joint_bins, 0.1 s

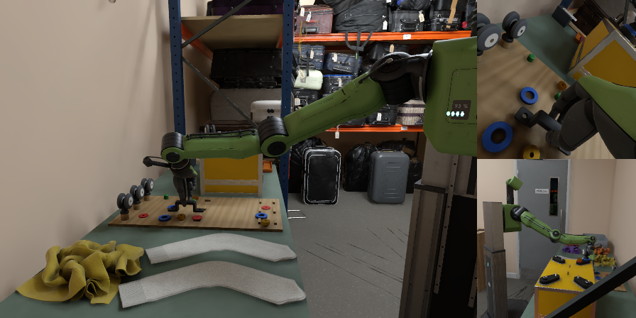R joints 39 49 39 -101 97, 374 -677 60, -6 6 -100, -74 -67 0, 17, tips 15 31 124, 24 63 125, 5 62 126, -10 40 60. Torso joints 712. Base. Camera 889 104 391, -68 -70 -20, -72 70 0

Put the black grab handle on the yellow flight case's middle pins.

129 129 131 124 126 5 128 128 128 128 128 128 128 128 128 128 128 127 128 128 128 128
